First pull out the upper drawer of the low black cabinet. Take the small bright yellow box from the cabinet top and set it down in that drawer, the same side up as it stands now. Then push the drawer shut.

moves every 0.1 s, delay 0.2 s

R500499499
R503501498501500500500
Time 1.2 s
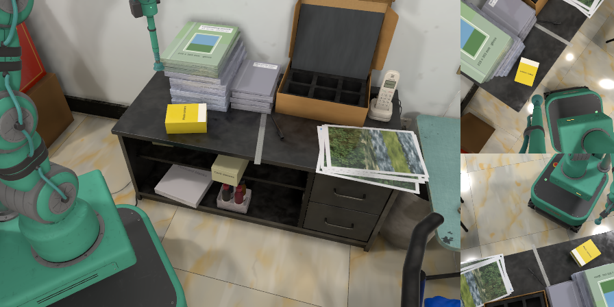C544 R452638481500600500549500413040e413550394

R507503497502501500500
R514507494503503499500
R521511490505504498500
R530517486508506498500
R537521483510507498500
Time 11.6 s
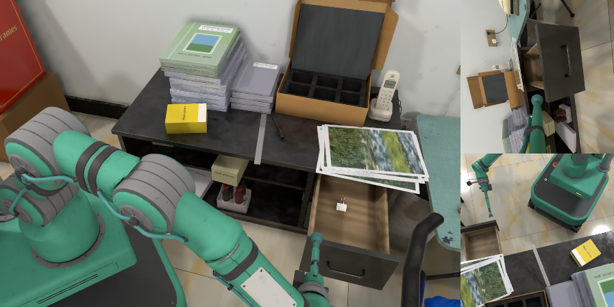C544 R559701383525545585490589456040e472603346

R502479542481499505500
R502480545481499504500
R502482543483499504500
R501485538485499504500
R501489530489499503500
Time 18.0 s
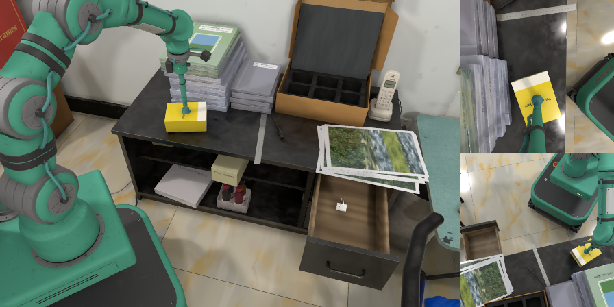C544 R465691500500600500487500401000e427572423

R500480500
R500488500
R500494500
hold
hold
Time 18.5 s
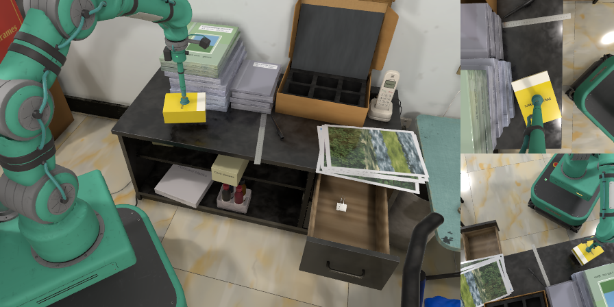C544 R465682500500600500487500401000e426569420

hold
hold
hold
R501500501
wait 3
R504500497
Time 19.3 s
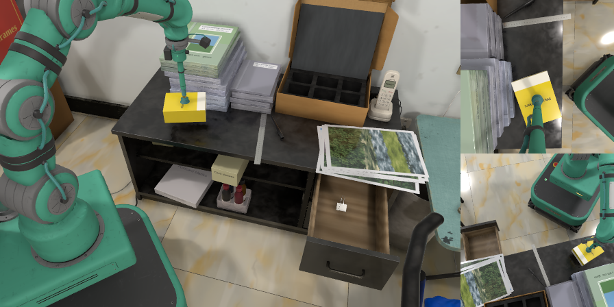C544 R465682501500600500488500401000e426569421

R509500493
R518499486500501500500
R526499480500502500500
R534500473500503500500
R540499469500503500500
R543499467500503500500
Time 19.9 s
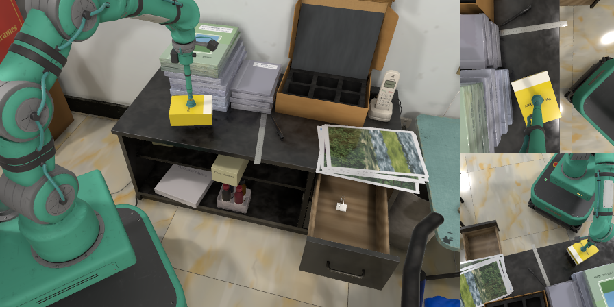C544 R474682493500600500486500401000e430568416

R543500466499503499500
R543500465499503499500
R544499466499503499500
R544499466499503500500
R543500466499503500500
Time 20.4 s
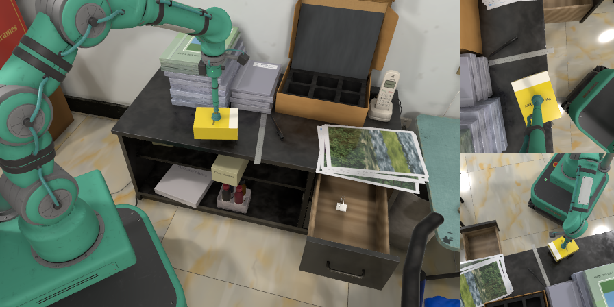C544 R497682475500600500480500402000e438567410

R543500466500503499500
R544499467500503499500
R544499466500503499500
R543500466499503500500
R543499466499503499500
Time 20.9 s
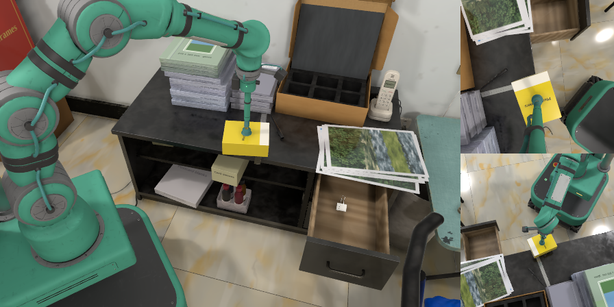C544 R521682456500600501474500403000e449570404

R544499466499503499500
R544500466500503499500
R543500466500503500500
R543500466500503499500
R544500466499503499500
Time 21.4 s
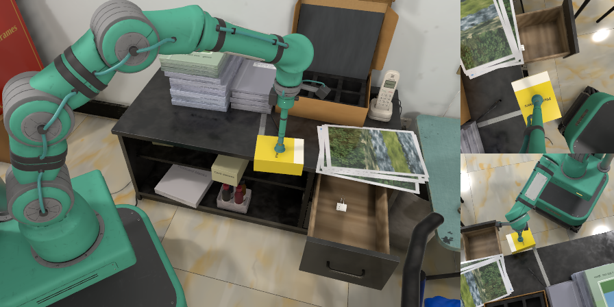C544 R544682437500600500469500405000e463576399

R544499466499503499500
R543500466500503499500
R542502467500503499500
R541505468500503500500
R538512471500503500500
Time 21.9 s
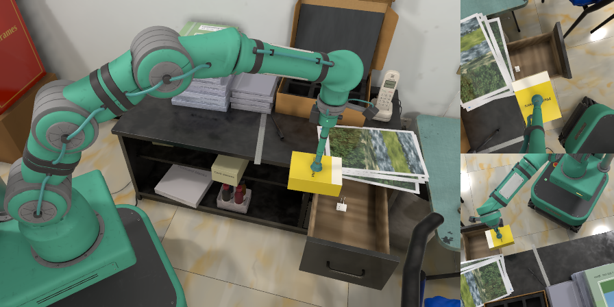C544 R567682418500600500463500407000e479587393

R534519474500502499500
R529528478499502499500
R524538482
R517548486500501499500
R511552492
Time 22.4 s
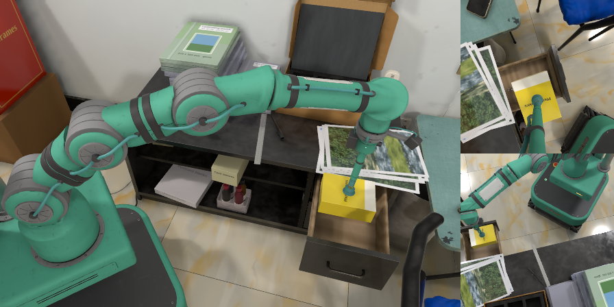C544 R586693404499600500459499409000e493607388

R505553497
R501554499
R501549500
R501542500
R500533500
